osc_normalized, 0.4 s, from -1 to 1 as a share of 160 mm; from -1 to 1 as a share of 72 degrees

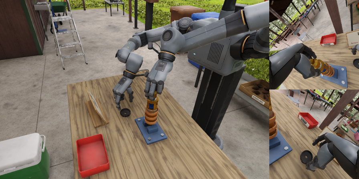R 630 -62 69, -3 10 -99, 99 13 -2, 45, tips 17 4 124, 27 88 125, 6 44 75, -13 41 66. L 582 101 219, 0 0 -100, -88 -47 1, 40, tips 17 -18 124, 26 -75 125, 6 -75 124, -13 -40 67. Base. Camera 947 519 625, -45 -68 -58, -84 54 1

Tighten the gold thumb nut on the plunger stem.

[0.000, 0.000, 0.000, 0.000, 0.000, 0.000, 0.06, 0.000, 0.000, 0.000, 0.000, 0.000, 0.000, 0.000, 0.000, 0.000, 0.000, 0.000, 0.000, 0.009, -0.002, -0.003, 0.003, 0.001, 0.657, 0.16, 0.000, 0.000, 0.000, 0.000, 0.000, 0.000, 0.000, 0.000, 0.000, 0.000, 0.000, 0.000, 0.000, 0.000, 0.000]
